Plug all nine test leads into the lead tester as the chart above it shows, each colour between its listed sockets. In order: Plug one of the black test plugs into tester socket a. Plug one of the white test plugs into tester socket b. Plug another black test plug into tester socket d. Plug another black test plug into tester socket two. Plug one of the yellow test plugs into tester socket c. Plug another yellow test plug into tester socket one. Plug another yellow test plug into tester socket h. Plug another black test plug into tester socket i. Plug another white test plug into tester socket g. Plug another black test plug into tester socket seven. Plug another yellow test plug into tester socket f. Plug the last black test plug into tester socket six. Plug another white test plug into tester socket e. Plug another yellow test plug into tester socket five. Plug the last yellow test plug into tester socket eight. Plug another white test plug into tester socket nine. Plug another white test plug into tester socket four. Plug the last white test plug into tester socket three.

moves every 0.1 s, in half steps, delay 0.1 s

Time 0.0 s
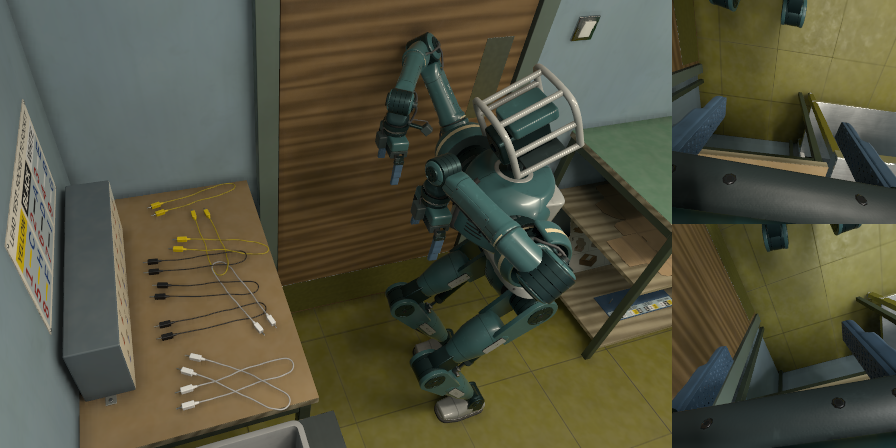C545 R555732540500600501523501403110e578677611 L571729470500600501525501403110e616687410

hold
R500496500 L500496500
R500488500e500488500 L500488500e500488500
R500478500e500476500 L500478500e500476500
R500468500e500466500 L500468500e500466500
R500460500e500462500 L500458500e500462500
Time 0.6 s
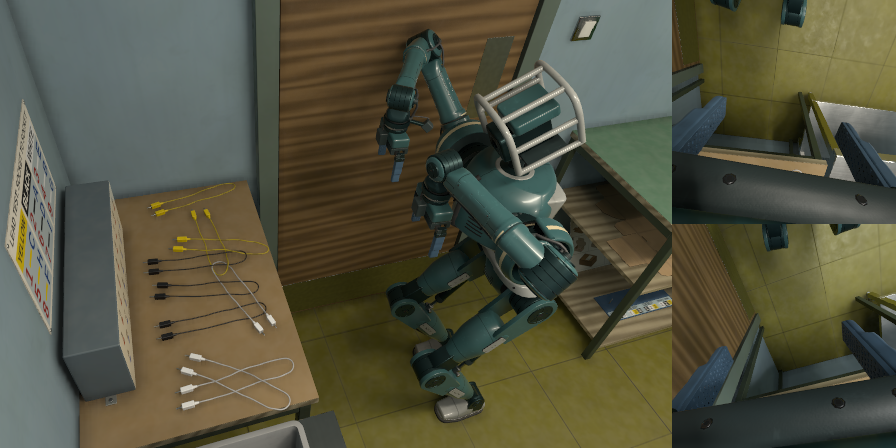C545 R555727540500600501523501403110e578673611 L571724470500600501525501403110e616682410

R500450500e502456499 L500448500e501456502
R500446500e502454499 L500448500e501454502
R500452500e502456499 L500454500e500456500
R500458500e500458500 L500458500e500458500
R500460500e500458500 L500460500e500458500
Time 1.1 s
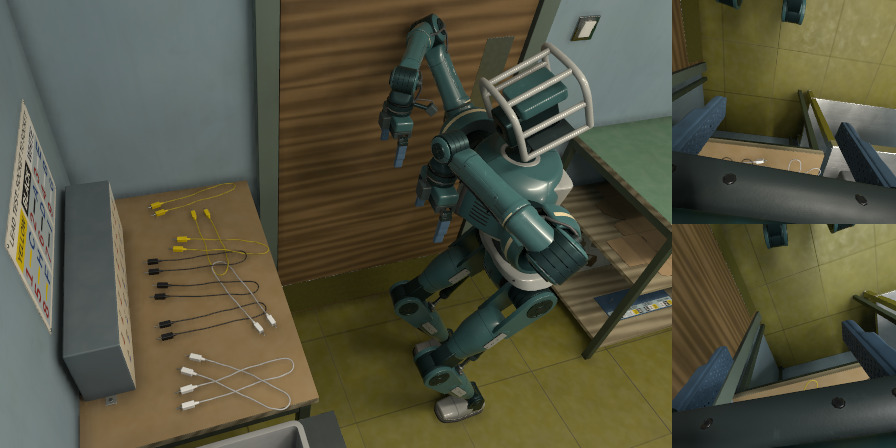C545 R555714540500600500523501403110e578661611 L571711470500600501525501403110e616671410

R500460500e500458500 L500460500e500458500
R500460500e500458500 L500460500e500458500
R500458500e500458500 L500458500e500458500
R500460500e500458500 L500460500e500460500
R500458500e500460500 L500458500e500460500
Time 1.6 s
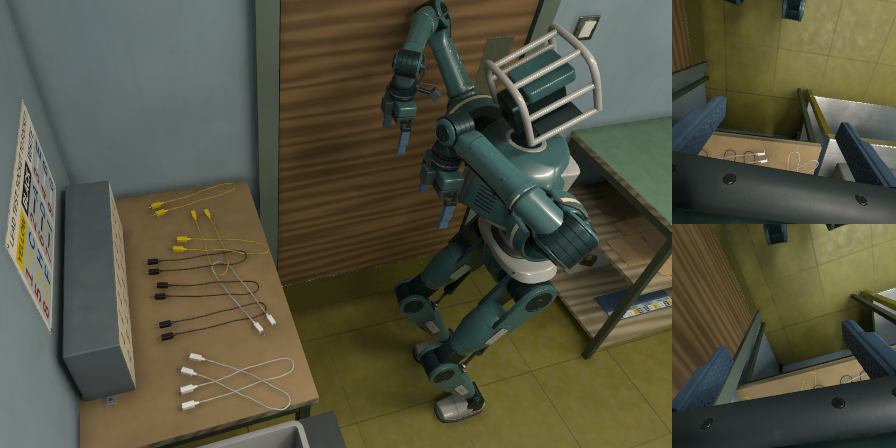C545 R555703540500600500523501403110e578650611 L571700470500600501525501403110e616659410

R500460500e498460501 L500460500e500460500
R500460500e498458501 L500460500e500458500
R500458500e500456500 L500458500e500458500
R500458500e500458500 L500460500e500458500
R500460500e500458500 L500460500e500458500
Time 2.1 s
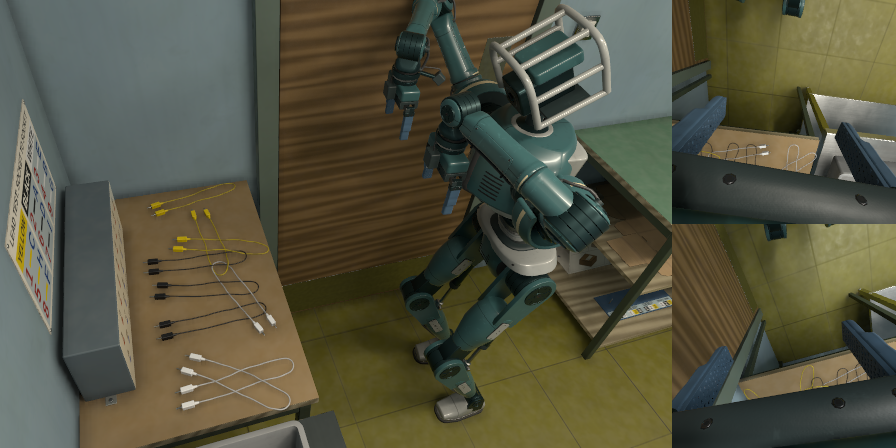C545 R555692540500600500523501403110e578639611 L571689470500600501525501403110e616648410

R500458500e500458500 L500456500e500458500
R500460500e500458500 L500458500e500460500
R500462500e500460500 L500462500e499460498
R500468500e498460501 L500470500e499462498
R500478500e496470502 L500478500e499470498
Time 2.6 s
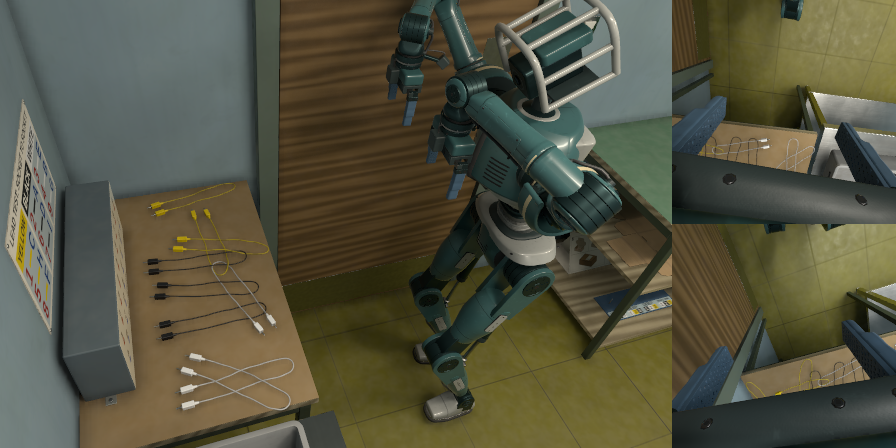C545 R555682540500600501523501403110e578628611 L571679470500600501525501403110e616637410

R500490500e498486501 Le499484498
hold
hold
hold
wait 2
B503502501
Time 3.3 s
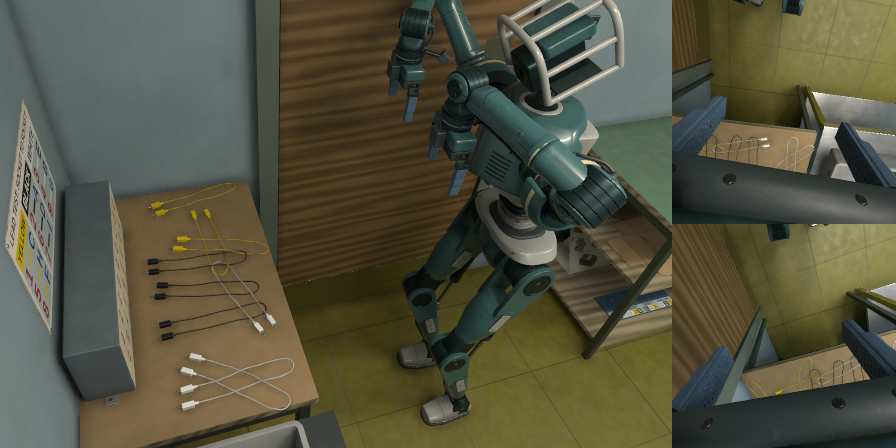C545 R555681540500600500523501403110e578626611 L571678470500600501525501403110e616636410

B510507502
B520514504
B529521506
B536526508
B541530509
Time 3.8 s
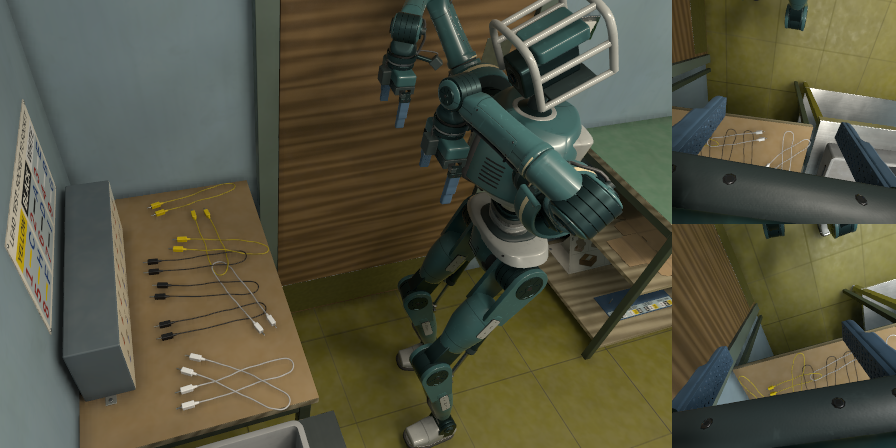C545 R546681528500600500525500403110e567626600 L563678458500600500526501404110e608636399

B546533510
B549536510
B550537511
B549536511
B547534510
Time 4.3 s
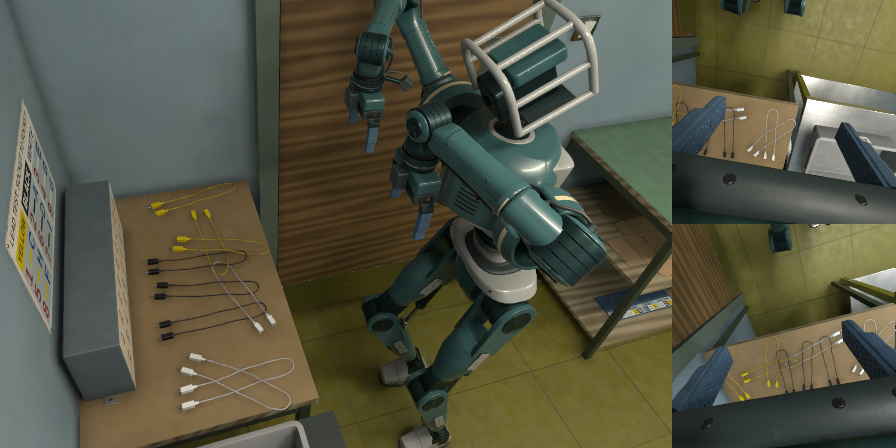C545 R525681499500600501528501404110e544626572 L545678430500600501530501405110e593636373

B544531509
B539528508
B532523507
B524518505
B515511504
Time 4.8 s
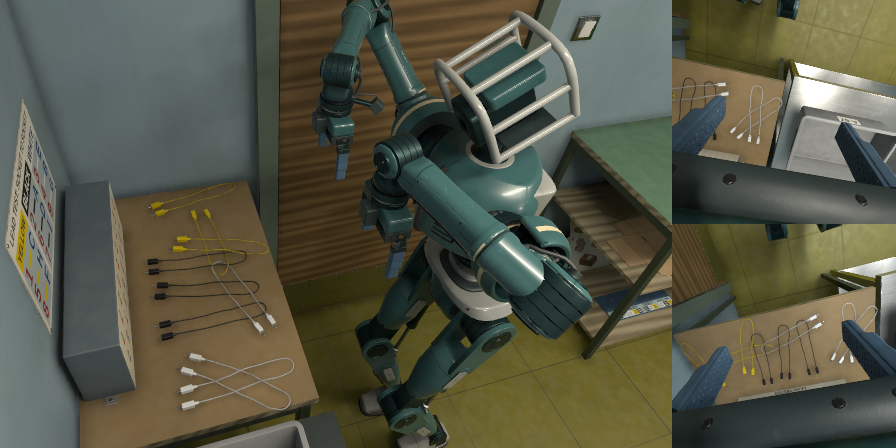C545 R511681478500600501531501405110e527626551 L532678409500600501533501405110e582636354

B506505502
hold
hold
hold
hold
